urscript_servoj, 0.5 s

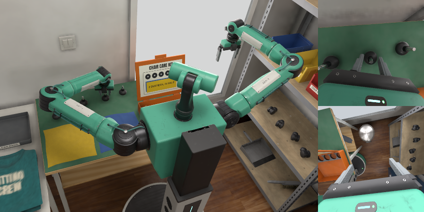R joints -9 117 18 101 118 -92 18, 478 -507 1159, 0 0 -100, 0 -100 0, 110. L joints 97 43 -109 101 -100 63 -134, 652 199 899, 28 -8 -96, -27 -96 0, 44. Torso joints 601. Base. Camera -636 469 2137, 62 -32 -71, -37 -92 9
servoj([-0.1493, 2.0457, 0.3147, 1.7614, 2.0595, -1.6118, 0.3125]) # right
rq_move(0) # right
servoj([1.6921, 0.7418, -1.8952, 1.7556, -1.7476, 1.0939, -2.3376]) # left
rq_move(153) # left
set_torso([0.601])
set_base([0.000, 0.000, 0.0000])

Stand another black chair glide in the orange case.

servoj([-0.1509, 2.0464, 0.3152, 1.7608, 2.0600, -1.6113, 0.3122]) # right
servoj([1.6785, 0.7345, -1.8983, 1.7412, -1.7547, 1.0849, -2.3409]) # left
rq_move(255) # left
set_base([0.000, 0.000, -0.0001])
